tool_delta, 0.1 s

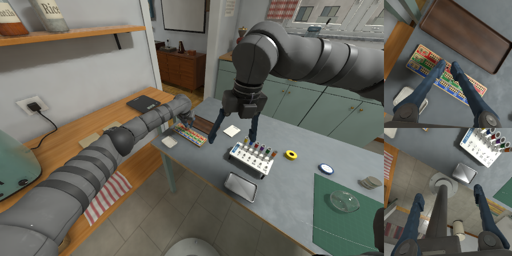R 132 312 292, 0 100 0, 100 0 5, 124. L -22 568 647, 11 91 39, 97 0 -26, 14. Camera 633, 0 68 74, 100 0 0

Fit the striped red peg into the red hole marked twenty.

R500500500 L494500514500500500500
